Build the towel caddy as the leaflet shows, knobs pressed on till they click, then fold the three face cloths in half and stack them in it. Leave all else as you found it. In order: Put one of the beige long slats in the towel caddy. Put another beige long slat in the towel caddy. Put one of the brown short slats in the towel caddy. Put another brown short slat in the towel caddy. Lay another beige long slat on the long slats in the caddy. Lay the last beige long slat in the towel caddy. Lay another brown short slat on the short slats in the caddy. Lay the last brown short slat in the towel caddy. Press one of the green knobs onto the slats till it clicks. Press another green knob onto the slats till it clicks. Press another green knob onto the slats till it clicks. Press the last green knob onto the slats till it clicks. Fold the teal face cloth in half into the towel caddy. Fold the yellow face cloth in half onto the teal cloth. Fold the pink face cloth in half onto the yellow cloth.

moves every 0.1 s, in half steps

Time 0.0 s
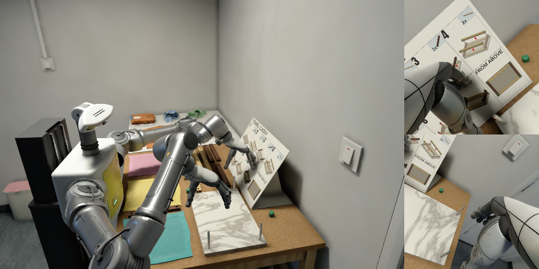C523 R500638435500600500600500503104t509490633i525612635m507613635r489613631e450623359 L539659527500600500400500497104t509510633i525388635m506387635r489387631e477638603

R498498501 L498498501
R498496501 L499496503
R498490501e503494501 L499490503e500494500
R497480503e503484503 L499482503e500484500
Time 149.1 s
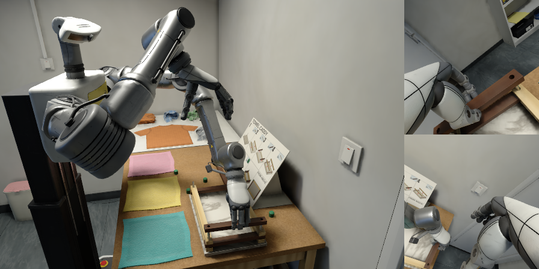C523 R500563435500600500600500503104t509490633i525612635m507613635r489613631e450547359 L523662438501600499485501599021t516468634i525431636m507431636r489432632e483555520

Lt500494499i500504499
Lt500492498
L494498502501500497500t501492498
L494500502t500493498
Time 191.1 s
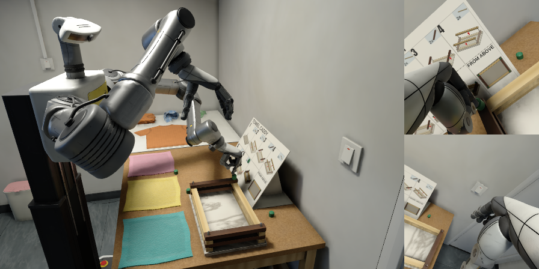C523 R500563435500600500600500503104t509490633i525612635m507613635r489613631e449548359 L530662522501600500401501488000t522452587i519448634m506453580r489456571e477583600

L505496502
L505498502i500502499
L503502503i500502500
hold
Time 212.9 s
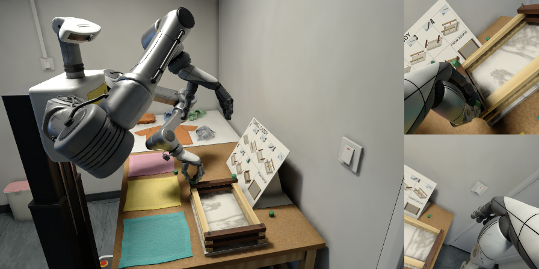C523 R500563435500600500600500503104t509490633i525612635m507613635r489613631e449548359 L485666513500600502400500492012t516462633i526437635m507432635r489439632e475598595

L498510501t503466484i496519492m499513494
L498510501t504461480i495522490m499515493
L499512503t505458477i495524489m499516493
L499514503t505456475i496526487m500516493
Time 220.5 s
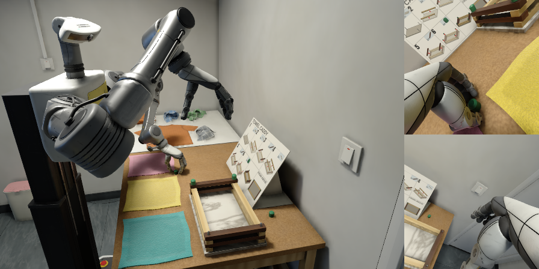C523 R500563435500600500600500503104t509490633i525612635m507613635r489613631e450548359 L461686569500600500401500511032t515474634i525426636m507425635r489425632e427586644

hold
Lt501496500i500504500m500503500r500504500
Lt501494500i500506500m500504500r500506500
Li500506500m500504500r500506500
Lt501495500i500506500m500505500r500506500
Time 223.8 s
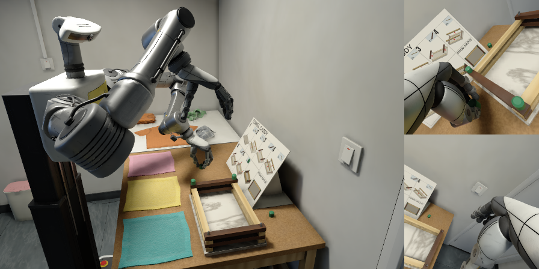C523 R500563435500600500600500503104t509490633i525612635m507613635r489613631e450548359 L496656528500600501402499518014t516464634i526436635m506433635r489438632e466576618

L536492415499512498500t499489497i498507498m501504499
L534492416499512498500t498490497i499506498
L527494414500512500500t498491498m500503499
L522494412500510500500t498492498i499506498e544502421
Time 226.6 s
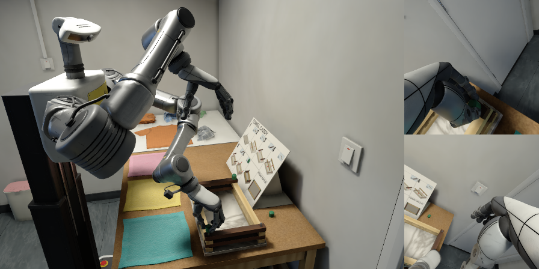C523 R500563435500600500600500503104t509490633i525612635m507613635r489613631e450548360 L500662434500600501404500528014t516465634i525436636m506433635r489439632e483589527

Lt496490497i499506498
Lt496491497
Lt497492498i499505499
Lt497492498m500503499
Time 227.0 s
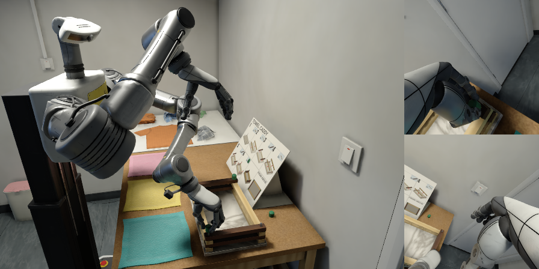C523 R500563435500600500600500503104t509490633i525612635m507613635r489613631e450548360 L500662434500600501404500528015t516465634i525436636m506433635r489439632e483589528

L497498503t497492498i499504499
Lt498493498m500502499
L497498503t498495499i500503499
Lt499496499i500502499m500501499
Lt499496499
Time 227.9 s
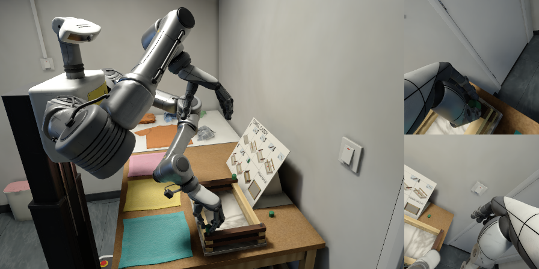C523 R500563435500600500600500503104t509490633i525612635m507613635r489613631e450548360 L500662434500600500404500528016t516465634i525435636m506432635r489439632e483589528

L498502501497500499500t499490497
L498504501t499492498
L498504501t499493498i500505498
L498506501t499493499i500505499
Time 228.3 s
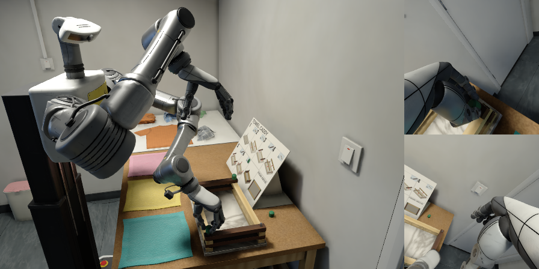C523 R500563435500600500600500503104t509490633i525612635m507613635r489613631e450548360 L500663434500600499404501528015t516465634i525436635m506432635r489439632e483590528

L499506503t499493498i499504499
L497504503t499493498i499504499
Lt498495498i499503499m500502499
Lt498496499
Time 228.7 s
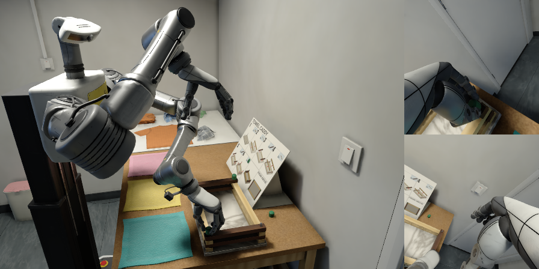C523 R500563435500600500600500503104t509490633i525612635m507613635r489613631e450548360 L500665434500600499404501528015t516465634i525436636m506432635r489439632e482591528

Lt498496499i500502499
Lt499491497i499505498m500504498
Lt501475491i498513495m500508497
Lt504460480i496522490m500513494
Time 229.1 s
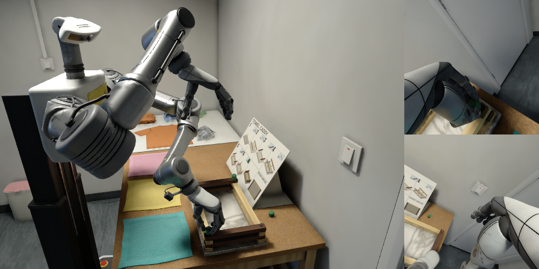C523 R500563435500600500600500503104t509490633i525612635m507613635r489613631e450548360 L500665434500600499404501528014t516464634i525436635m506433635r489439632e482591528

Lt505454474i495527487m500515493
Lt505456475m500516493
Lt504457475m500517492
Lt504458476i494525488
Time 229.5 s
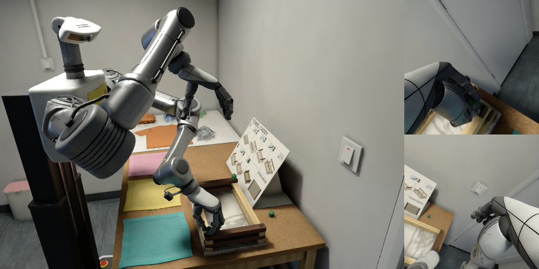C523 R500563435500600500600500503104t509490633i525612635m507613635r489613631e450548360 L500665434500600499404501528010t517461633i527439634m507431636r489439632e482591528

Lt504458476m499519491
Lt504458476
Lt504458476
L501502502t504458476
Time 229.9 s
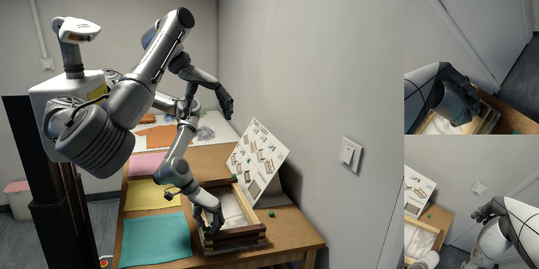C523 R500563435500600500600500503104t509490633i525612635m507613635r489613631e450548360 L500665434500600499404501528010t517461633i526438635m507431636r489439632e482591528

L501506502t504458476
L499508503t504458476m498519490
L501510502t504458476
L501512504t504458476e498502501
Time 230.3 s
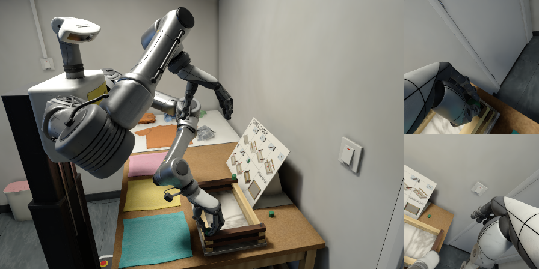C523 R500563435500600500600500503104t509490633i525612635m507613635r489613631e450548360 L500666434500600499404501528010t517461633i526438635m506432635r489439632e482592528

L502512506t504458476e499500496
L502514506500500500500t504458476
L502516506t504458476m501518492
Lt504458476
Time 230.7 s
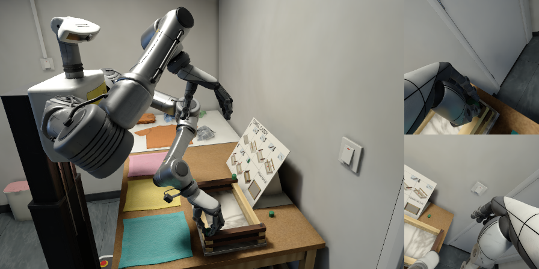C523 R499563435500600500600500503104t509490633i525612635m507613635r489613631e450548360 L500666434501600499404501528009t517461633i526439634m504432634r489439632e482591528

Lt506457475i495524488m501515495
Lt506456475
Lt506457474
Lt506457474m501515494
L502510506t506457475
L504506505t506457475
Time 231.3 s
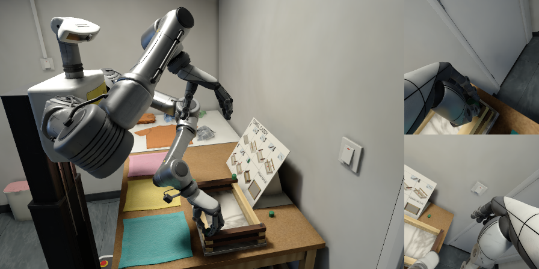C523 R499563435500600500600500503104t509490633i525612635m507613635r489613631e450548360 L499667434501600499404501528009t517460633i526439634m505432635r489439632e482592528

L504502505t506457475
L502498506t506457475
L502496506t506457475
L504494505t506457475
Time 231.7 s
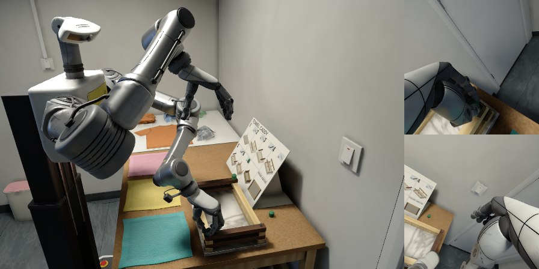C523 R500563435500600500600500503104t509490633i525612635m507613635r489613631e450548360 L499666434500600499404501528009t517460633i526440634m505431635r489439632e482591528

L504492505t506457475m501516493
Lt506457475
Lt506457475
Lt506457475
Lt504467484i496517492m500513495
L505496507t501488496i498506498m500505499
L504498505t500501500i500499500m500499500
L502498506r500499500
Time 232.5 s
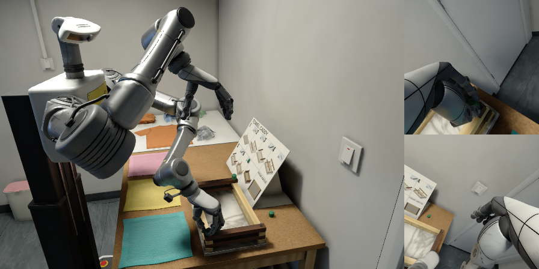C523 R500563435500600500600500503104t509490633i525612635m507613635r489613631e450548360 L500666434500600499404501528012t516463634i526439635m505431636r489439632e482591528

Lt500499499r500498500
Lt500499499i500499500m500499500
Lt500501499i500498500m500497500r500496500
Lt499506500i500491500m500493500r500492500
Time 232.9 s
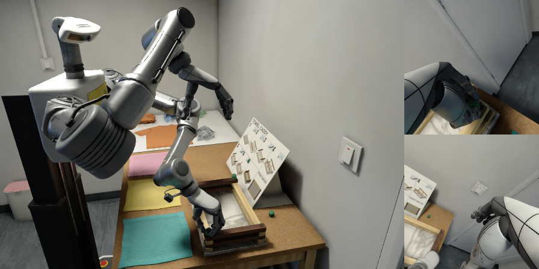C523 R500563435500600500600500503104t509490633i525612635m507613635r489613631e450548360 L500666434500600499404501528016t516465633i527437635m505429636r489437632e482591528

Lt498510500i500487500m501492500r500489500
Lt498510501i498488500m501495500r500490500
Lt499504501i498495501m501499500
Lm501502500
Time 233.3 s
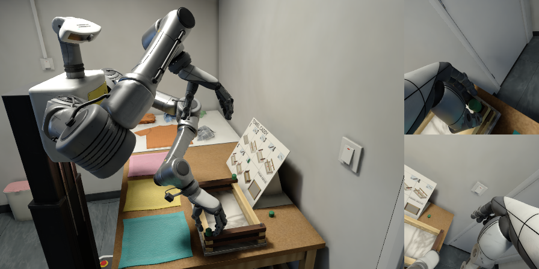C523 R500563435500600500600500503104t509490633i525612635m507613635r489613631e450548360 L500666434500600499404501528037t514475634i525424635m506422636r489425632e482591528

Lt500498500i500502500m500503500
Li500501500m500503500
hold
hold
L499486503
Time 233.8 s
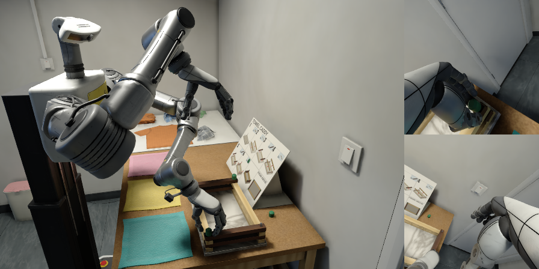C523 R500563435500600500600500503104t509490633i525612635m507613635r489613631e450548360 L500666434500600499404501528032t515474634i525425635m506425636r489425632e482591528

L499472503
L498460505
L498454507e510472509
L500452513e512466509
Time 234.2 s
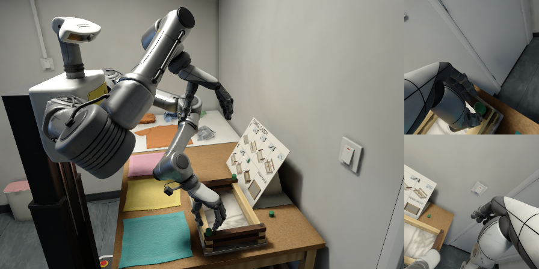C523 R500563435500600500600500503104t509490633i525612635m507613635r489613631e450548360 L500659435500600498404501528032t515474634i525425636m506426636r489425632e484587530

L500454519
L500458525
L503462533500498500500
L505466545500494500500
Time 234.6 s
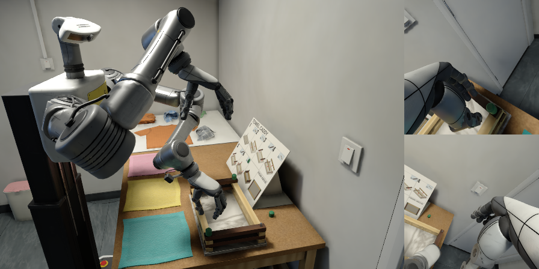C523 R500563435500600500600500503104t509490633i525612635m507613635r489613631e450548359 L501651439501600498404501527032t515474634i525425636m506426636r489425632e486582535

L507466557500490500500
L508466571501488502500e513476555
L510468581503490501500e512474564
L512466587502490499500e509472569
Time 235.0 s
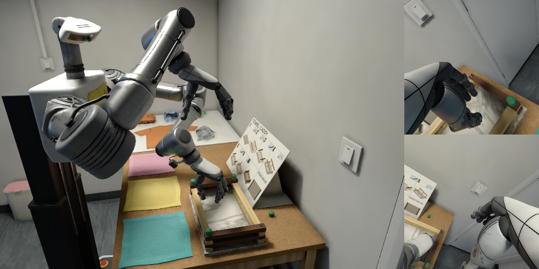C523 R500563435500600500600500503104t509490633i525612635m507613635r489613631e450548359 L503645451500600498402501521032t515474634i525425636m506426636r489424632e489577547

L510468588502490499500
L508468588501490502500
L507472591501490502500
L505476594503490501500e495478576
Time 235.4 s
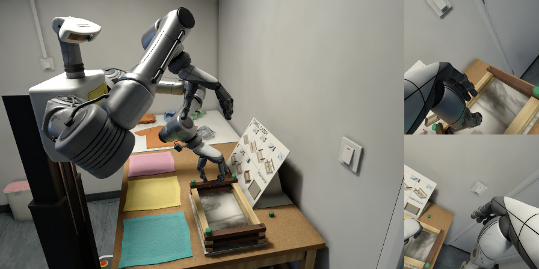C523 R500563435500600500600500503104t509490633i525612635m507613635r489613631e450548359 L505638468500600498401501514032t515474634i525425636m506426636r489424632e489573563

L501480593503490501500e491480577
L497484594503490501500e486484581
L495488595500490500500e482488581
L493490596500490500500e477488585
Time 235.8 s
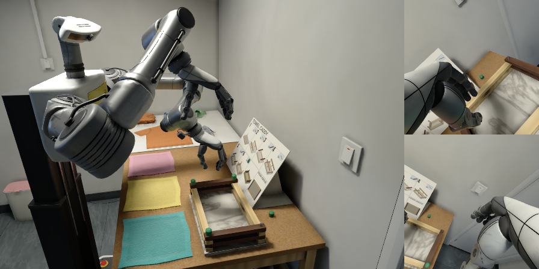C523 R500563435500600500600500503104t509490633i525612635m507613635r489613631e450547359 L506634490501600499400501506032t515474634i525425636m506426636r489424632e487570580

L493494594501492502500e472490584
L493492594503492501500e469486581
L493492594502492499500e465486580
L491492594500490500500e460488580
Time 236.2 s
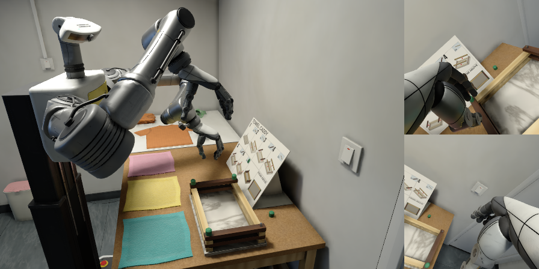C523 R500563435500600500600500503104t509490633i525612635m507613635r489613631e449548359 L504633509501600499400501501032t515474634i525425636m506426636r489424632e480567598

L491490594500490500500e453488582
L493490594500490500500e449484579
L493492594501492502500
L493492594503492501500
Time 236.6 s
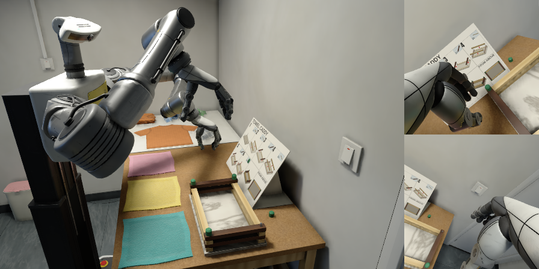C523 R500563435500600500600500503104t509490633i525612635m507613635r489613631e449548359 L503631528500600499400500494032t515474634i525425636m506426636r489424632e469564615

L493490594502492499500
L493490594500490500500e430478567
L493492589500492500500e437438550
L494494574500494500500e457384517
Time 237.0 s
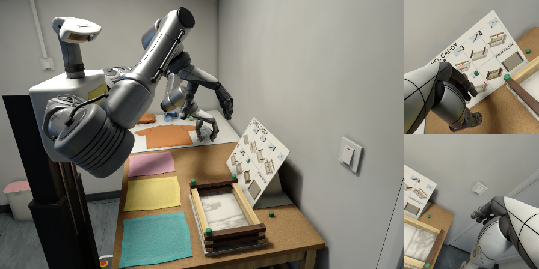C523 R500563435500600500600500503104t509490633i525612635m507613635r489613631e449548359 L502630547500600499401500488032t515474634i525425636m506426636r489424632e456557629

L495492559500494500500e470380500
L494490551501494502500e470420504
L494494549501494502500e467462514
L494496549e464484519
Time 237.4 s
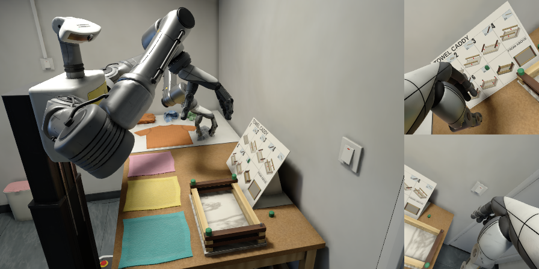C523 R500563435500600500600500503104t509490633i525612635m507613635r489613631e450548359 L501629559500600499401500484032t515474634i525425636m506426636r489424632e448540631

L496496542502496499500
L496496531
L496498518500498500500
hold
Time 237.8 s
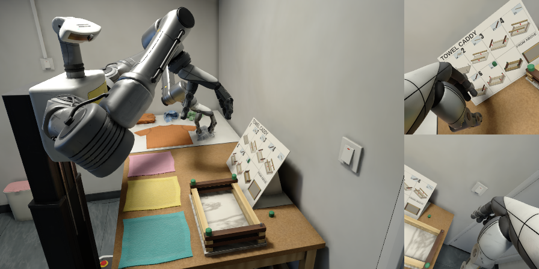C523 R500563436500600500600500503104t509490633i525612635m507613635r489613631e449548359 L501628565500600500402500482032t515474634i525425636m506426636r489424632e442539635

hold
L499498498
Rt500501500i500499500m500499500r500499500
R503506503t501504501i500496501m500495500r500496500
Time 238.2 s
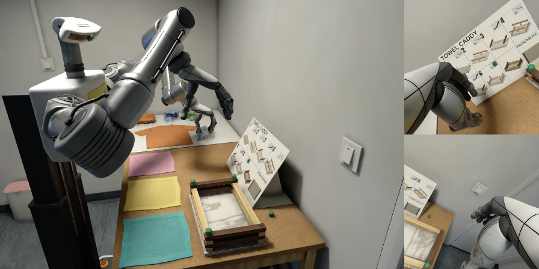C523 R500563435500600500600500503104t509490633i525612635m507613635r489613631e450548359 L501628565500600499402500482032t515474634i525425636m506426636r489424632e442539635

R512514509t501507500i500493500m500492500r500492500
R520526514t501509500i500491500m500490500r500490500
R528536520t502510500i500490500m500490500r500489500
R538546525t502510500i500490500m500489500r500489500
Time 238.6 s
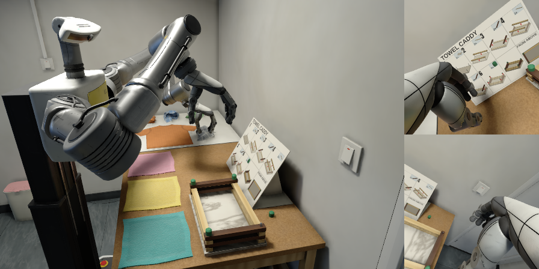C523 R504568438499600500600501503085t510501634i525601635m506602635r489602631e453550361 L501628565500600499402500482032t515474634i525425636m506426636r489424632e442539635

R543554527t502511500i500489500m500489500r500489500
R549560530t502511500i500489500m500489500r500490500
R552562533t502511500i500489500m500489500r500490500
R552564533t502511500i500489500m500489500r500489500
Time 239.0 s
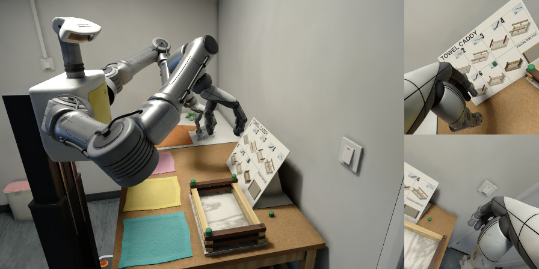C523 R513579443499600500600501503061t512512634i525589636m506589635r489590631e460557366 L501628565500600499402500482032t515474634i525425636m506426636r489424632e442539635

R552564533t502510501i500489500m500489500r500489500
R552564533t501509501i500495500m500495500r500495500
R554564534t500502500i500495500m500495500r500495500
R554564532t500503500i500497500m500497500r500496500
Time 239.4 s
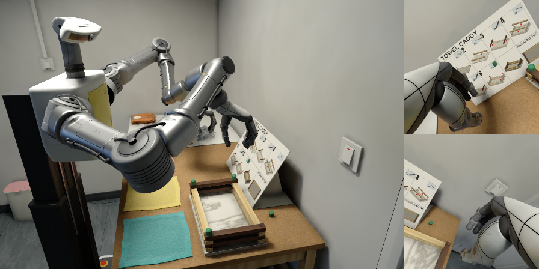C523 R526594451499600500600501503037t514524635i525578636m506578635r489579631e467565372 L501628565500600499402500482032t515474634i525425636m506426636r489424632e442539635

R554564532t500506498i500496499
R552564533t500501500i500499500r500499500
R552564533t500501500i500499500
R552564533t500509498i500494499m500497499e529544545
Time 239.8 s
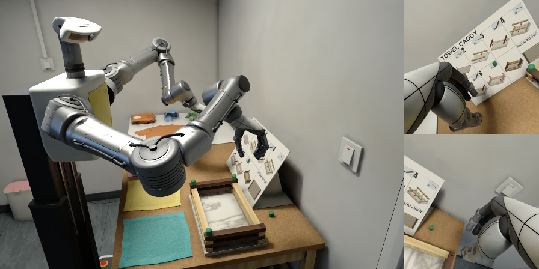C523 R537608457499600500600501503032t515527634i525575635m506575635r489575631e473573380 L501628566500600499402500482032t515474634i525425636m506426636r489424632e442539635

R552564533t500499500i500499500m500499500e527544546
R550566533t500498500i500502500e522546543
R550566533t499495501
R545570533i500502500m500501500
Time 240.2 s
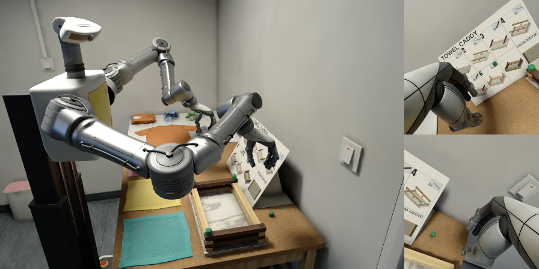C523 R547620464499600500600501503030t515528634i525574635m506574635r489576631e478581389 L501628566500600499402500482032t515474634i525425636m506426636r489424632e442539635

R542572534
R540572535
R538572535
R537572534
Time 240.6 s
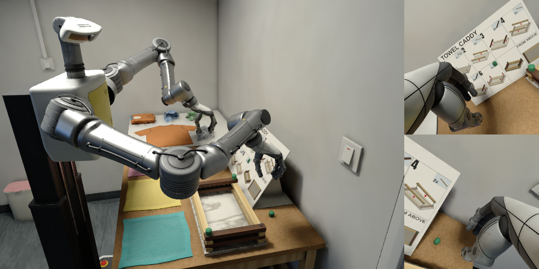C523 R556635471499600500600501503032t515527634i525575635m506575635r489576631e482588399 L501628566500600499402500482032t515474634i525425636m506426636r489424632e442539635

R535572532
R528568526e506540549
R522564520
R515558514
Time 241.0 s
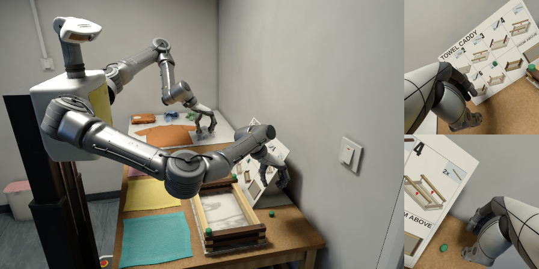C523 R564651478499600500600501503032t515527634i525575635m506575635r489576631e483595408 L501628566500600499402500482032t515474634i525425636m506426636r489424632e442539635

R510554509
R506554506
R506554504
R503556501
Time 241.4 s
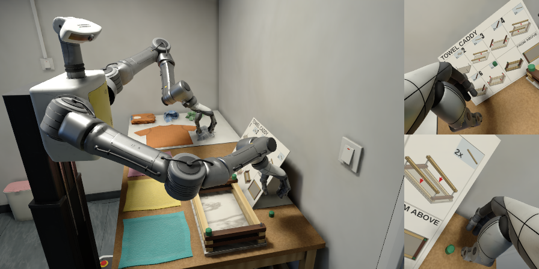C523 R566663480499600500600501503032t515527634i525575635m506575635r489576631e483600413 L501628566500600499402500482032t515474634i525425636m506426636r489424632e442539635

R498554501
R497552499
R499546498e492528520
R497538499
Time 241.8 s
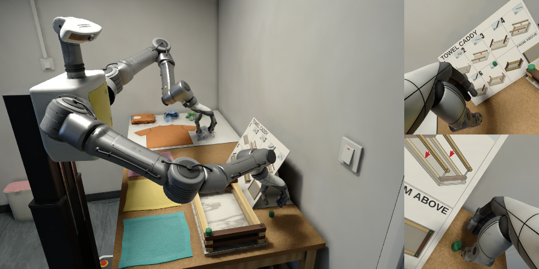C523 R566674480499600500600501503032t515527634i525575635m506575635r489576631e482605416 L501628566500600499402500482032t515474634i525425636m506426636r489424632e442539635

R497528499
R497514499
hold
R497498499
